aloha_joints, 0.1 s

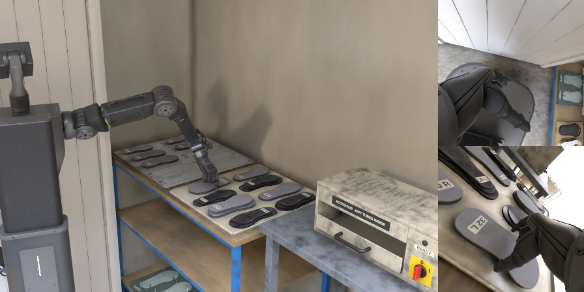R joints 36 114 -94 87 88 -65 141, 53 -703 860, 0 0 -100, -95 -33 0, 49, tips 13 -3 104, 13 80 105, 5 37 62, -8 33 55, -18 33 50. L joints -22 3 -25 55 63 -13 30, 154 10 471, -3 -88 -48, -53 -39 75, 81, tips 13 10 103, 18 -89 104, 3 -90 105, -10 -90 102, -24 -88 86. Torso joints 714. Base. Camera -1863 -92 1804, 88 -30 -36, -32 -95 0
[-0.377, 0.051, -0.431, 0.960, 1.107, -0.235, 0.518, 1.00, 0.013, 0.010, 0.103, 0.018, -0.089, 0.104, 0.003, -0.090, 0.105, -0.010, -0.090, 0.102, -0.024, -0.088, 0.086, 0.622, 1.981, -1.637, 1.523, 1.532, -1.127, 2.459, 0.61, 0.013, -0.003, 0.104, 0.013, 0.080, 0.105, 0.005, 0.037, 0.062, -0.008, 0.033, 0.055, -0.018, 0.033, 0.050, 0.714, 0.000, 0.000, 0.000]

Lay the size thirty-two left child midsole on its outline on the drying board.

[-0.377, 0.051, -0.432, 0.960, 1.107, -0.235, 0.518, 1.00, 0.013, 0.010, 0.103, 0.018, -0.089, 0.104, 0.003, -0.090, 0.105, -0.011, -0.090, 0.102, -0.024, -0.088, 0.086, 0.621, 1.971, -1.642, 1.516, 1.531, -1.120, 2.464, 0.51, 0.013, 0.002, 0.104, 0.013, 0.073, 0.105, 0.005, 0.037, 0.062, -0.008, 0.033, 0.055, -0.017, 0.033, 0.050, 0.714, 0.000, 0.000, 0.000]
